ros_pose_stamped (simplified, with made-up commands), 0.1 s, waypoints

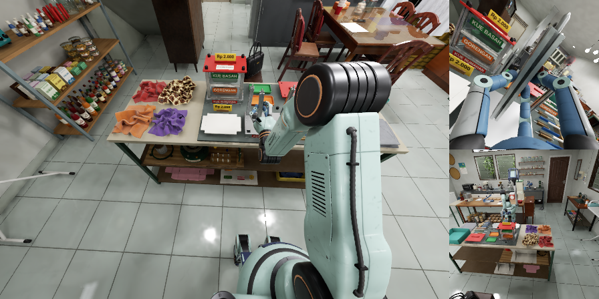R 605 66 1031, 99 5 10, 3 -99 15, 20, tips 0 -21 147, 13 10 145, -12 10 144. Base. Camera 43 214 1507, 55 3 -84, 5 -100 0
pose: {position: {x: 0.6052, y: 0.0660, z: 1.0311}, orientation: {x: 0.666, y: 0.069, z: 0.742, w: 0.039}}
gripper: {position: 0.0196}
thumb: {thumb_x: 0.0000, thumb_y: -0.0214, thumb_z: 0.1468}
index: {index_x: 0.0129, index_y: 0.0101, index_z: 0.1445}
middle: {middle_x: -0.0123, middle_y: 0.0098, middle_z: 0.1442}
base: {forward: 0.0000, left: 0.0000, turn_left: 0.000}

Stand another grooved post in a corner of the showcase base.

pose: {position: {x: 0.6002, y: 0.0889, z: 1.0238}, orientation: {x: 0.669, y: 0.064, z: 0.740, w: 0.035}}
gripper: {position: 0.0055}
thumb: {thumb_x: 0.0000, thumb_y: -0.0114, thumb_z: 0.1432}
index: {index_x: 0.0103, index_y: 0.0041, index_z: 0.1425}
middle: {middle_x: -0.0106, middle_y: 0.0051, middle_z: 0.1431}
base: {forward: 0.0000, left: 0.0001, turn_left: 0.000}
